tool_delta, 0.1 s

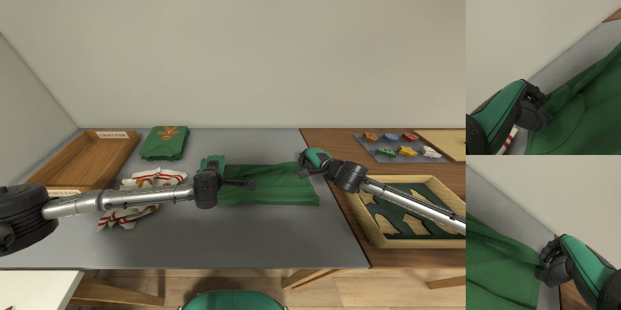R 271 451 397, 0 94 34, 0 -34 94, 21, tips 15 28 124, 21 65 125, 4 65 125, -13 64 121, -27 67 109. L -44 441 351, 1 95 33, 1 33 -95, 21, tips 15 -28 124, 21 -65 125, 4 -64 125, -12 -65 122, -27 -67 110. Base. Head 0 36. Camera 481, 0 70 71, 100 0 0

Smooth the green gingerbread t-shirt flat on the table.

R501496498513500500507t500497500i500504500m500504500r500505500l500504500 L500504499486500500507t500503500i500496500m500497500r500496500l500497500
